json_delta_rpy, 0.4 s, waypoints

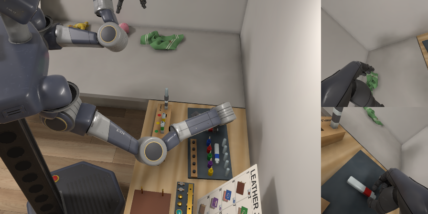R 654 -218 30, 6 -3 -100, 45 89 0, 10, tips 15 29 124, 16 64 125, 6 44 74, -10 40 66, -21 39 59. L 478 262 381, 0 0 -100, -100 0 0, 96, tips 15 12 123, 21 -106 124, 4 -106 125, -13 -107 122, -28 -104 102. Base. Camera 97 -908 1041, 28 63 -72, 91 -40 0

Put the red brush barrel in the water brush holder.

{"right": {"position": {"x": -0.4, "y": 0.1, "z": -6.9}, "rotation": {"roll": 0.0, "pitch": -0.1, "yaw": 0.0}, "thumb": {"thumb_x": 0.1, "thumb_y": 1.4, "thumb_z": 0.0}, "index": {"index_x": -0.1, "index_y": -1.4, "index_z": 0.0}, "middle": {"middle_x": 0.0, "middle_y": 0.0, "middle_z": 0.1}, "ring": {"ring_x": -0.1, "ring_y": -0.3, "ring_z": -0.6}, "little": {"little_x": 0.1, "little_y": 0.5, "little_z": 0.0}}, "left": {"position": {"x": -0.3, "y": 0.0, "z": 0.1}}, "base": {"forward": 0.1, "left": 0.0, "turn_left": 0.0}}
